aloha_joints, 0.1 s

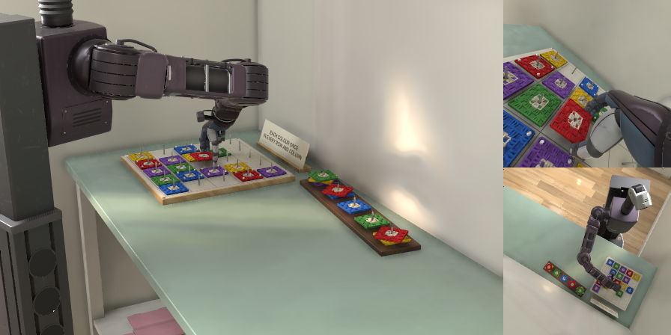R joints 78 14 -105 73 96 -34 -14, 522 91 44, -6 3 -100, 37 93 1, 55, tips 12 6 104, 20 73 105, 5 74 105, -8 35 49, -18 35 45. Torso joints 674. Base. Camera -774 -1384 717, 66 67 -34, 71 -70 -1
[1.360, 0.243, -1.828, 1.277, 1.675, -0.587, -0.236, 0.68, 0.012, 0.006, 0.104, 0.020, 0.073, 0.105, 0.005, 0.074, 0.105, -0.008, 0.035, 0.049, -0.018, 0.035, 0.045, 0.674, 0.000, 0.000, 0.000]

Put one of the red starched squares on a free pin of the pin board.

[1.341, 0.236, -1.824, 1.254, 1.678, -0.584, -0.257, 0.50, 0.013, 0.012, 0.104, 0.020, 0.069, 0.105, 0.005, 0.070, 0.105, -0.009, 0.035, 0.049, -0.018, 0.035, 0.045, 0.674, 0.000, 0.000, 0.000]
